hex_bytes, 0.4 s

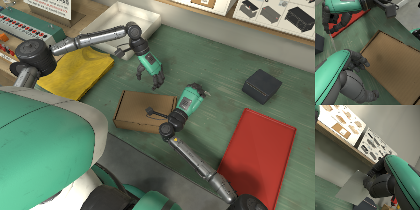R 116 659 508, 51 50 70, 31 -87 39, 0, tips 15 47 121, 16 55 125, 7 45 63, -10 43 56, -22 42 51. L -83 679 570, -25 97 2, -82 -22 53, 60, tips 15 -9 124, 21 -84 126, 3 -85 126, -12 -85 121, -27 -87 109. Base. Camera 838, -5 83 56, 100 6 0

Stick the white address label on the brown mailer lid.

B0B6CC55C6FB8DF774FFF800800800800800800800800800800800800800800800800800800800800800603800800800800800800800800800800800800800800800800800800
